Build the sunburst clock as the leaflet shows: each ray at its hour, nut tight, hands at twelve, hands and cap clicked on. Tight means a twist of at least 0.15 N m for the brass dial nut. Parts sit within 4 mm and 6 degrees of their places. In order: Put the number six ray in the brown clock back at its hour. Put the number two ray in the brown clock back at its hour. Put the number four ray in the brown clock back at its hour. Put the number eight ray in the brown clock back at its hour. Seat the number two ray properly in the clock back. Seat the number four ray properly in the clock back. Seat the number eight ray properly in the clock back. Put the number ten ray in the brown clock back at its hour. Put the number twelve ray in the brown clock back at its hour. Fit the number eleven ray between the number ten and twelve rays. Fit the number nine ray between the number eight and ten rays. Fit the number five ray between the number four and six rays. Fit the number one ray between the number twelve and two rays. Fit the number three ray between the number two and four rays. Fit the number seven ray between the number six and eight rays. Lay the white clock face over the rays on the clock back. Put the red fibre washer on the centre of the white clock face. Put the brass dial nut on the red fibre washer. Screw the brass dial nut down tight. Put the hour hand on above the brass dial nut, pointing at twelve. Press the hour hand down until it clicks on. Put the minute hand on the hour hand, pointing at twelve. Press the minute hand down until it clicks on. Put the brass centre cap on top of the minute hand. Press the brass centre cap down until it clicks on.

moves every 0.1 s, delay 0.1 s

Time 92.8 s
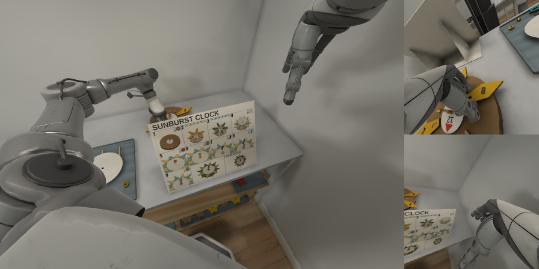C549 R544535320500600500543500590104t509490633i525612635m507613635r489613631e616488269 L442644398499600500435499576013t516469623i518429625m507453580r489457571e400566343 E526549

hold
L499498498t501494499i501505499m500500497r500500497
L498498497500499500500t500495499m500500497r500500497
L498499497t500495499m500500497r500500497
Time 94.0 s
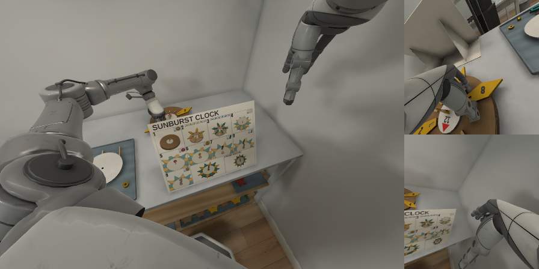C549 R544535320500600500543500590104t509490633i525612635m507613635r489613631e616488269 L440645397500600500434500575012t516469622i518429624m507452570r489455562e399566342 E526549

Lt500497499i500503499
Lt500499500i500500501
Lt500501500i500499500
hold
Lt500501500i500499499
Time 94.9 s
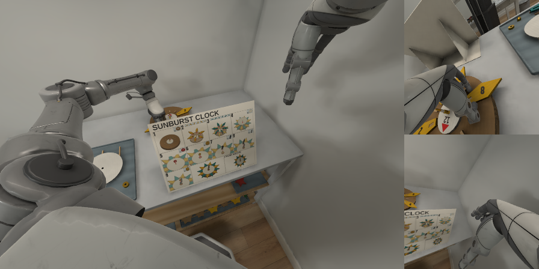C549 R544535320500600500543500590104t509490633i525612635m507613635r489613631e616488269 L440646397499600500434500575017t516472622i518426624m507452570r489455562e399566342 E526549

Lm500501506r500501506
L500498499m500501508r500501506
L500496499m500500506r500501505e504497503
L501489499m500500504r500500504
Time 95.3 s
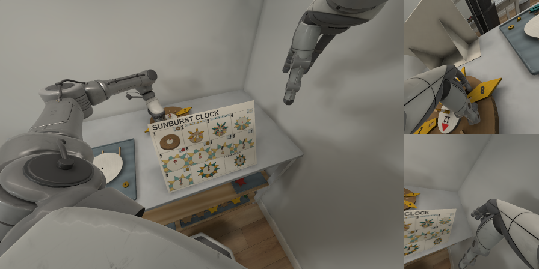C549 R544535320500600500543500590104t509490633i525612635m507613635r489613631e616488269 L440645397500600500434500575018t516473622i518425624m507453577r489456568e399566342 E526549

L501481498
L502474498500493500500
L504469499500483500500
L505472499500475500500
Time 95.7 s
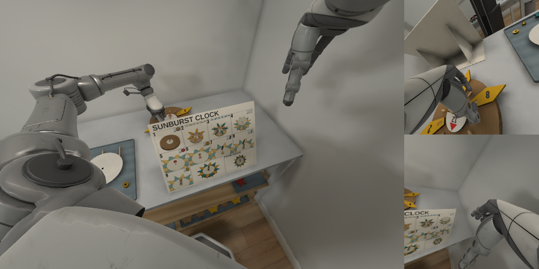C549 R544536320500600500543500590104t509490633i525612635m507613635r489613631e616488269 L441637397499600500429499570018t516473622i518425624m507453580r489456571e397562341 E526549

L505480499500471499500
L505487499500469499500e481483486
L505488500501468499500
L505486500501468499500
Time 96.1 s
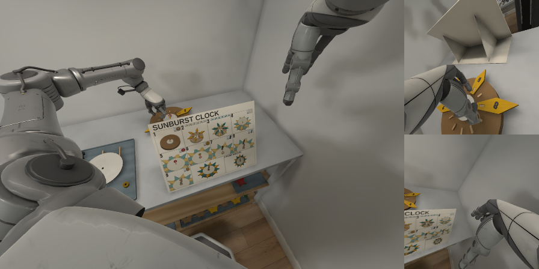C549 R545535320500600500543500590104t509490633i525612635m507613635r489613631e616488269 L443629397499600500406499533018t516473622i518425624m507453580r489456571e388553335 E526549

L505484499501469499500
L505483499501469499500
L505482499501468499500
L505480499501468499500
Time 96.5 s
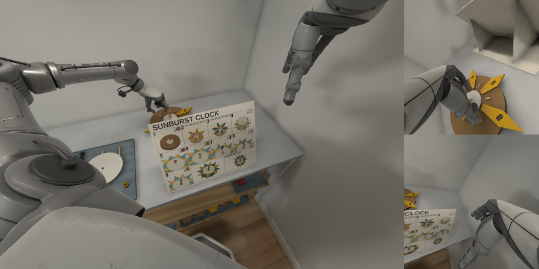C549 R545535320500600500543500590104t509490633i525612635m507613635r489613631e616488269 L445623398499600500401499486018t516473622i518425624m507453580r489456571e380544327 E526549

L505479499501469499500
L505478499501469500500
L506477499501469500500
L507477499501470499500
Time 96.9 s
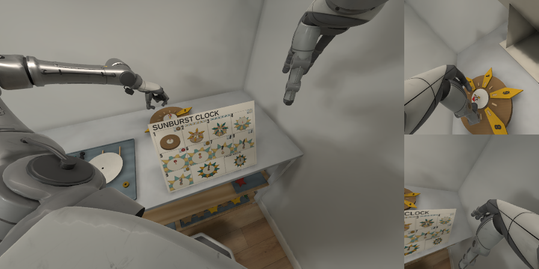C548 R545535320500600500543500590104t509490633i525612635m507613635r489613631e616488269 L447614398498600499418498443018t516473622i518425624m507453580r489456571e376533321 E526549

L506479499501471499500
L505483499501476499500
L504489499501483499500
L502496499501490500500
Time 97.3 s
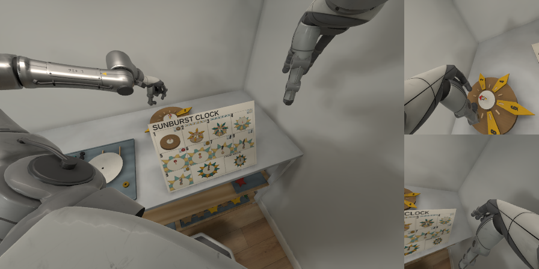C548 R545535320500600500543500590104t509490633i525612635m507613635r489613631e616488270 L449606398500600500446500416018t516473622i518425624m507453580r489456571e374530318 E526549

hold
L501499499
hold
hold
B500499503
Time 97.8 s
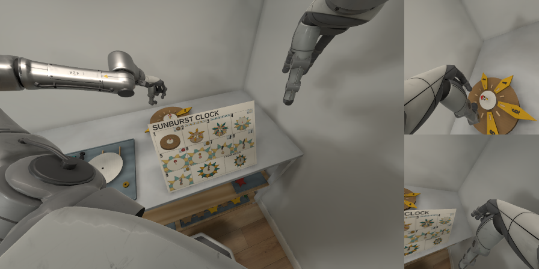C548 R545535320500600500543500590104t509490633i525612635m507613635r489613631e616488269 L449606399499600500451500413018t516473622i518425624m507453580r489456571e374531318 E526549

B498496513
B496491528
B495487541
B494484553
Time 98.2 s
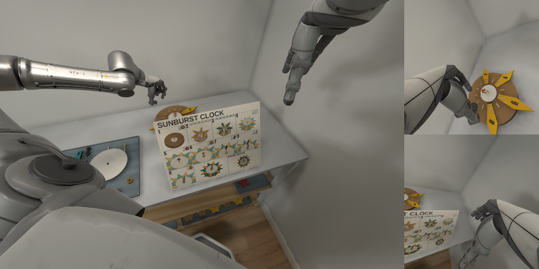C549 R545536320500600500543500590104t509490633i525612635m507613635r489613631e616488267 L449606398499600500451500413018t516473622i518425624m507453580r489456571e375530319 E526549

B492481562
B491478568
B491477572
B492477573
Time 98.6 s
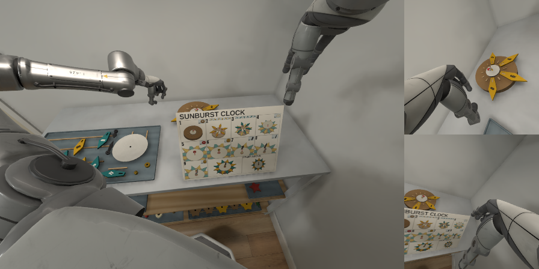C549 R545535320500600500543500590104t509490633i525612635m507613635r489613631e617488267 L449606398500600500451500413018t516473622i518425624m507453580r489456571e376530322 E526549

B492478569
B492481563
B493484554
B495487542
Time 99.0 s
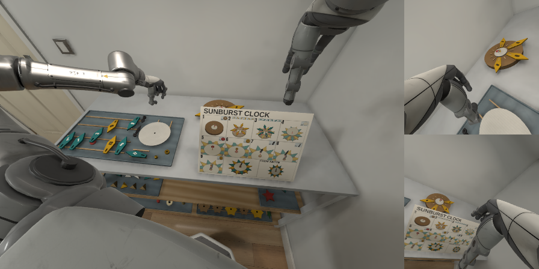C548 R545535321500600500543500590104t509490633i525612635m507613635r489613631e616488268 L449606399500600500451500413018t516473622i518425624m507453580r489456571e376531321 E526549

B496491529
B498496514
hold
hold
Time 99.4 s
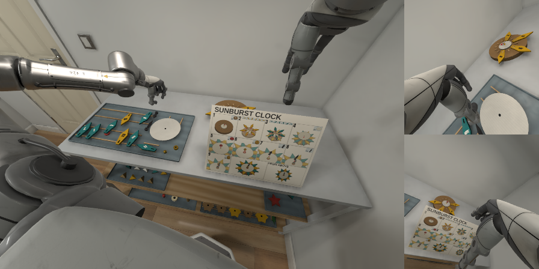C548 R545535321500600500543500590104t509490633i525612635m507613635r489613631e616488270 L449606399500600500451500413018t516473622i518425624m507453580r489456571e374531318 E526549

hold
hold
hold
hold
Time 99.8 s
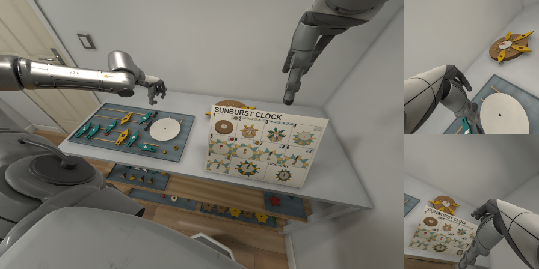C549 R545535320500600500544500590104t509490633i525612635m507613635r489613631e616488269 L449606398499600500451500413018t516473622i518425624m507453580r489456571e374530317 E526549

hold
hold
L494500500500495500500t500502500i499498500
L487502502501489501500t499504500i499497500
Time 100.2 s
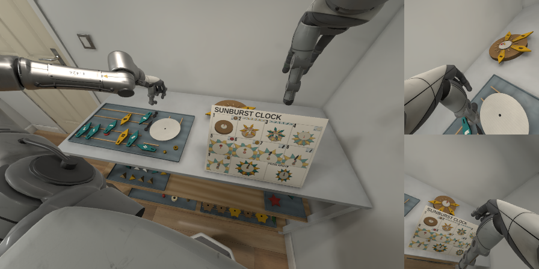C548 R545535320500600500543500590104t509490633i525612635m507613635r489613631e616488269 L449606399500600500452500412018t516473622i518425624m507453580r489456571e374531318 E526549

L478505505501481501500
L470508507501474502500t500502500
L466509508501471502500
L466511509500470502500
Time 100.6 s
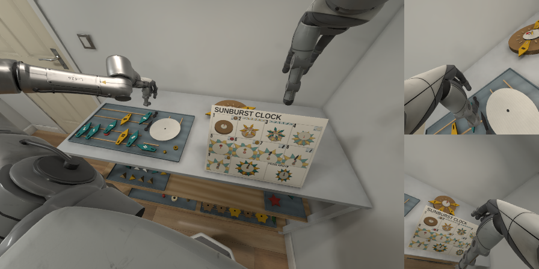C548 R545535320500600500543500590104t509490633i525612635m507613635r489613631e616488270 L438609402498600501482500402023t515477622i517422624m507453580r489456571e373531316 E526549

L467513508500469503500
L469514508500468503500
L470516507500469503500
L470517507500469503500
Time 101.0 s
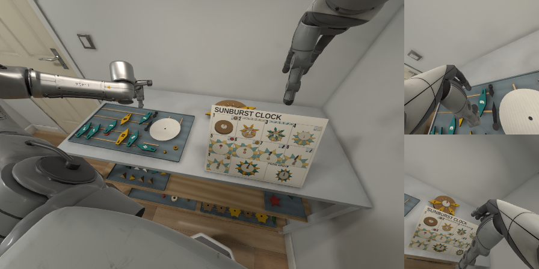C548 R545535320500600500543500590104t509490633i525612635m507613635r489613631e616488269 L423615406496600498529500404023t515477622i517422624m507453580r489456571e374536318 E526549

L469517507499469502500
L469517508499469502500
L469518508499469503500e513523519
L468519508499469503500
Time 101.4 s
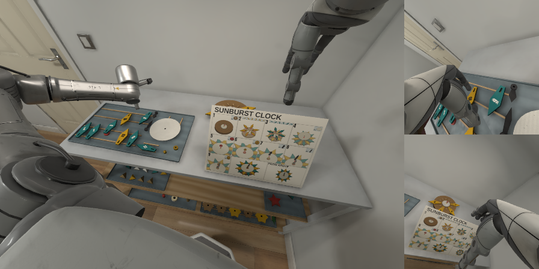C548 R545535320500600500543500590104t509490633i525612635m507613635r489613631e616488269 L410623410495600495569499427023t515477622i517422624m507453580r489456571e377544323 E526549

L467519509498469502500
L466521509498469502500
L468528508498471502500
L471533507499474502500
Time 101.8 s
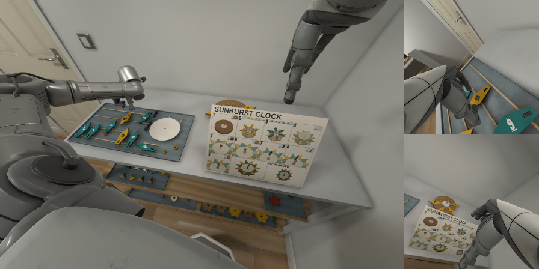C549 R545535320500600500543500590104t509490633i525612635m507613635r489613631e616488269 L394632414497599490594499466023t515477622i517422624m507453580r489456571e383554330 E526549

L481530504499483502500
L492523500500493501500
L499512498
hold
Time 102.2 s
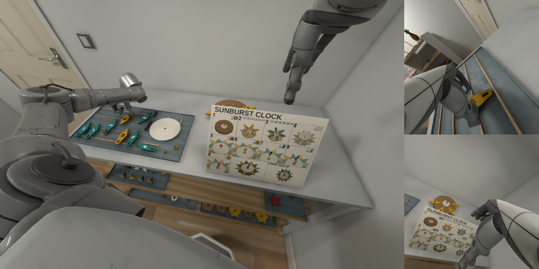C549 R545535320500600500543500590104t509490633i525612635m507613635r489613631e616488269 L387644415499599488599500487023t515477622i517422624m507453580r489456571e390565335 E526549

hold
hold
L500506500500499500500
L500512500
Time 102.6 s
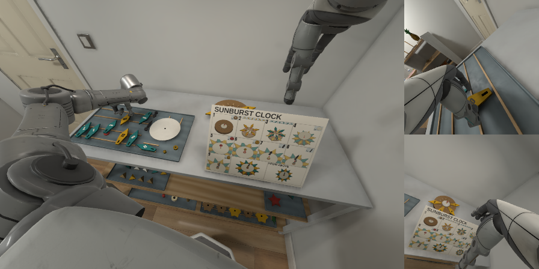C548 R545535320500600500543500590104t509490633i525612635m507613635r489613631e616488269 L388645416498599488599500487023t515477622i517422624m507453580r489456571e390566335 E526549

L501513499
L501509498500500501500
L500504498
hold
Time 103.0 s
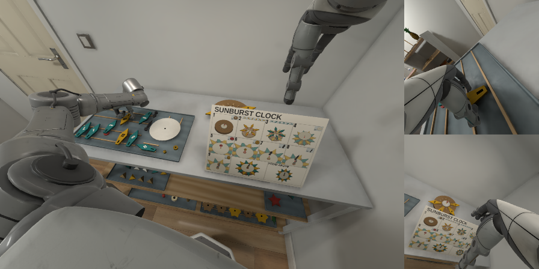C549 R545535320500600500543500590104t509490633i525612635m507613635r489613631e616488269 L387650415498599487599501487023t515477622i517422624m507453580r489456571e393569336 E526549

hold
hold
Lt501496500i501504500
Lt501495500i501506500
Lt501495500i501506500
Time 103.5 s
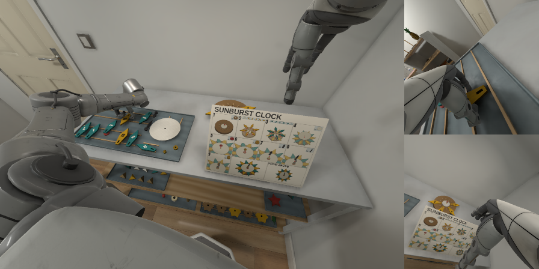C549 R545535320500600500543500590104t509490633i525612635m507613635r489613631e616488269 L387650416498599488599501487020t515475622i517424624m507453580r489456571e393570336 E526549

Lt501495500i501506500
Lt500498500i500502499
Lt500496499i500505498m500500498r500500498
L501496499t500495498i500505497m500500496r500500497
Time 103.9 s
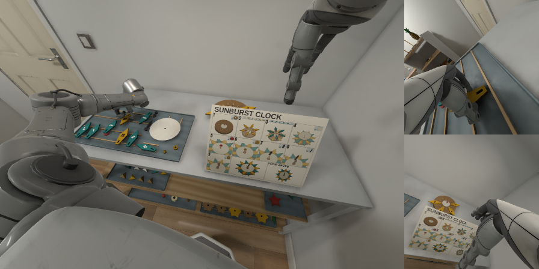C549 R545535320500600500543500590104t509490633i525612635m507613635r489613631e616488269 L387650416498599488599501487017t516473623i518427624m507453580r489456571e393570336 E526549

L501491499t501494498i501506498r500500497
L500488498m500500497r500500497e500492502
L500487498t500494499m500500497r500500497
L500489499t500494499m500500497r500500497
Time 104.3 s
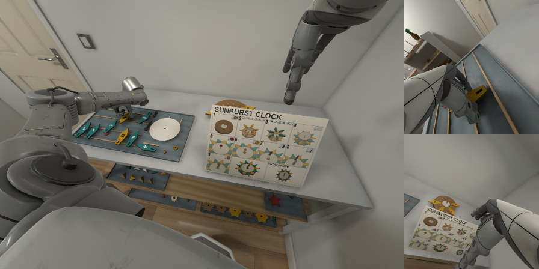C549 R545535320500600500544500590104t509490633i525612635m507613635r489613631e616488269 L387648416497599488599501487016t516472622i518428624m507453575r489456567e392568336 E526549

Lt500494499m500500497r500499497
L501498498t500494499m500500497r500499497
hold
Lt500495499m500499498r500499498
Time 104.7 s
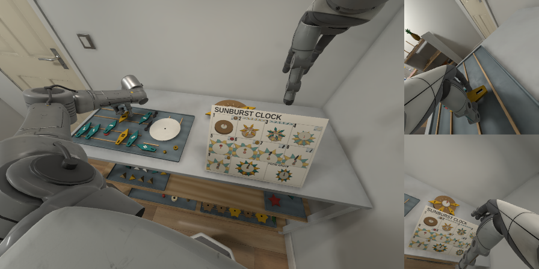C549 R545535320500600500543500590104t509490633i525612635m507613635r489613631e616488269 L387646416498599488599501487016t516472622i518428624m507453571r489455563e391566336 E526549

L501493499
L502484499500501500500
L512476501500505500500
L530471505500512500500
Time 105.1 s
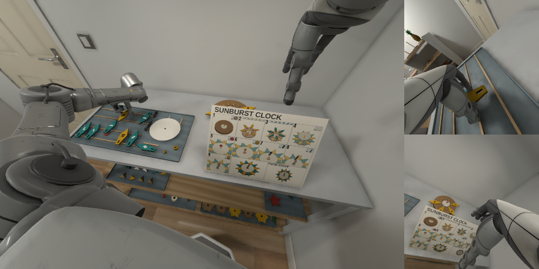C549 R545535320500600500543500590104t509490633i525612635m507613635r489613631e616488269 L388642416497599488599501486016t516472622i518428624m507452570r489454562e391565336 E526549

L547475508500519500500
L556484510500523500500
L561492511500526499500
L562497511500527499500e516505511
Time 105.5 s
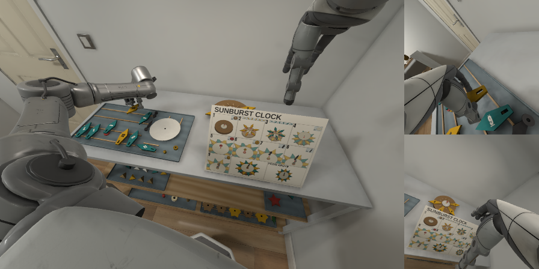C548 R545535320500600500543500590104t509490633i525612635m507613635r489613631e616488269 L409633420494599489590501457016t516472622i518428624m507452570r489454562e392561338 E526549

L561498510500527499500e518503513
L561498510500528499500
L561498510500529499500
L561498510500530499500
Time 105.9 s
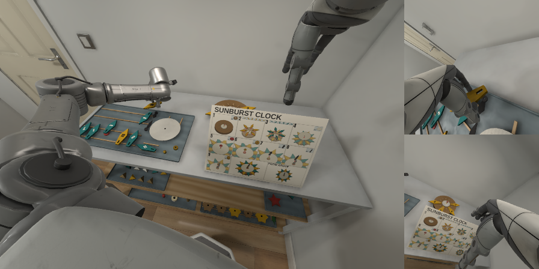C549 R544535320500600500543500590104t509490633i525612635m507613635r489613631e616488269 L436633426490599492565500424016t516472622i518428624m507452570r489454562e399562342 E526549

L560499511501530499500
L560499511501530499500
L560500510500530498500e524503512
L560499510500530498500
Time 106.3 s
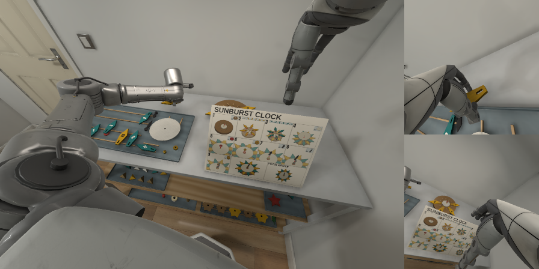C549 R544535320500600500543500590104t509490633i525612635m507613635r489613631e616488269 L462633431488599497525500403016t516472622i518428624m507452570r489454562e407566347 E526549

L560499510501530499500
L561499511501529499500
L561500511500529498500
L561501511500528498500
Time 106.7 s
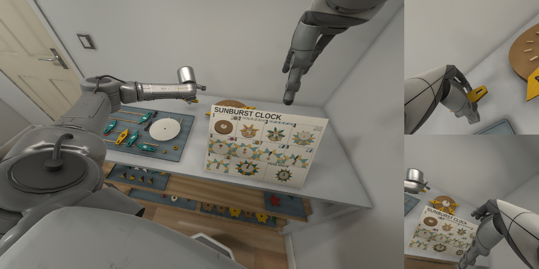C549 R544535320500600500544500590104t509490633i525612635m507613635r489613631e615488269 L488633437488599501480499402016t516472622i518428624m507452570r489454562e420567352 E526549

L561502511501527499500e546500511
L561502511501527499500
L558504510501526498500
L553509510500523498500
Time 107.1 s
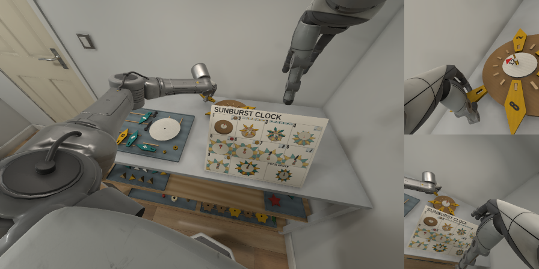C549 R544535320500600500544500590104t509490633i525612635m507613635r489613631e615488269 L515634442490599505442498418016t516472622i518428624m507452570r489454562e439567357 E526549

L542513507501518499500
L526514503501511499500
L510511501501505499500
L502504499
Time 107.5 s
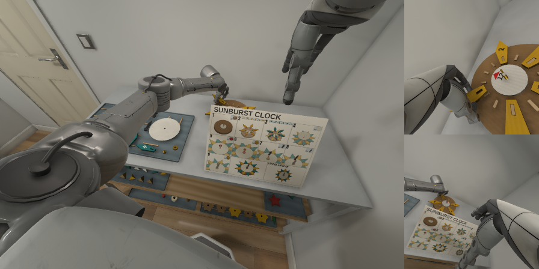C549 R544535320500600500544500590104t509490633i525612635m507613635r489613631e614488269 L529640445493600507425499434016t516472622i518428624m507452570r489454562e460569357 E526549

hold
hold
hold
L500499498
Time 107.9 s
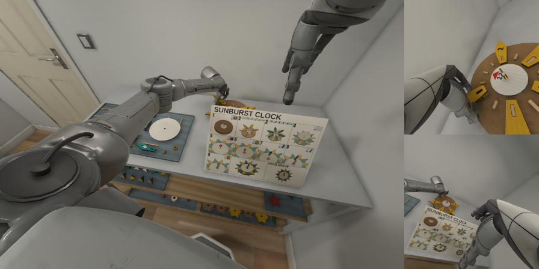C549 R544535320500600500543500590104t509490633i525612635m507613635r489613631e615488269 L530641446493599508425500434016t516472622i518428624m507452570r489454562e463570357 E526549

L500499497501499501500
L500501494503497505500
L500504492504495508500
L501503493503496505500
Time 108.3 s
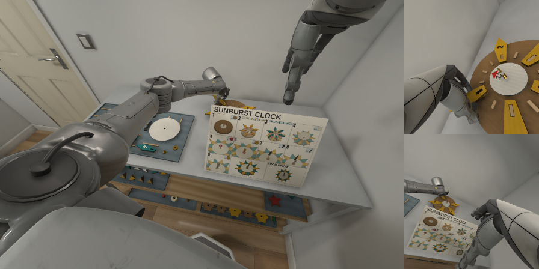C549 R544535320500600500543500590104t509490633i525612635m507613635r489613631e615488269 L530642445488599510427498432016t516472622i518428624m507452570r489454562e462570357 E526549

L501501496
L499502498
L500504498
L500505498
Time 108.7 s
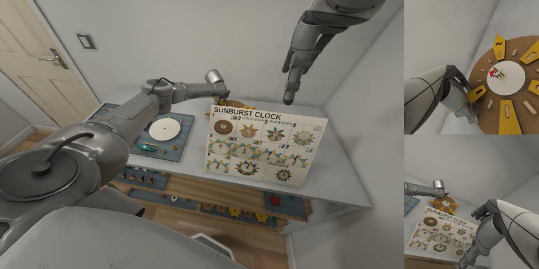C549 R544535320500600500543500590104t509490633i525612635m507613635r489613631e615488269 L530644444485598511429497430016t516472622i518428624m507452570r489454562e462571357 E526549

L500504497
L500502497
Lt500494499
hold
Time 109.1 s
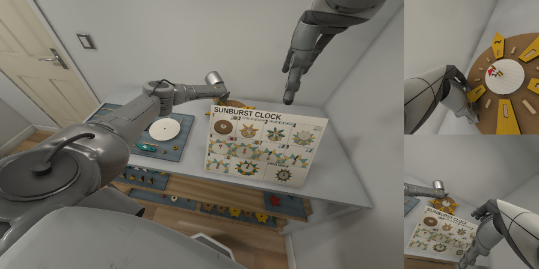C549 R544535320500600500543500590104t509490633i525612635m507613635r489613631e615488269 L530646444485598511429497430016t516472622i518428624m507452570r489454562e463573356 E526549

hold
hold
hold
L499499497
hold
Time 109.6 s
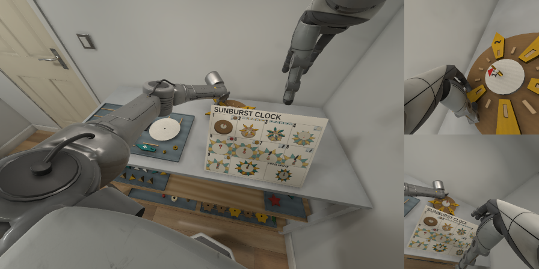C549 R544535320500600500543500590104t509490633i525612635m507613635r489613631e615488269 L530646444485598511429497430016t516472622i518428624m507452570r489454562e463573356 E526549

L499499497
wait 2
Lt500496499i500504499
Lt500499500i500501500
Lt500501500i500499500
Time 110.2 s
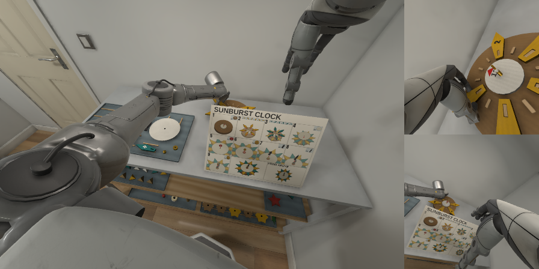C549 R544535320500600500543500590104t509490633i525612635m507613635r489613631e615488269 L530646444485598511429497430016t516472622i518428624m507452570r489454562e462573356 E526549

hold
Lt500501500i500499500
Lt500501500i500499500
L499499498t500503500i500496500
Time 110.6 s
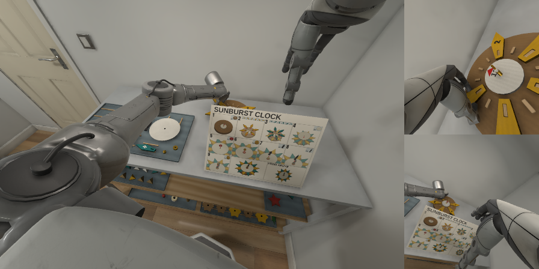C549 R544535320500600500543500590104t509490633i525612635m507613635r489613631e615488269 L530646444485598511429497430018t516474623i518427623m507452570r489454562e462573356 E526549

hold
Li500496501
Li499496501
hold
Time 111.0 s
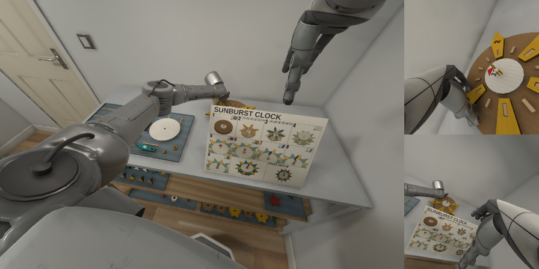C549 R544535320500600500543500590104t509490633i525612635m507613635r489613631e615488269 L530646444485598511429497430022t515476623i518425623m507452570r489454562e462573356 E526549

L500497498
L500494498
L499486497m500500501r500500501
L494477495500502500500i500501500m500501505r500502505e489486505
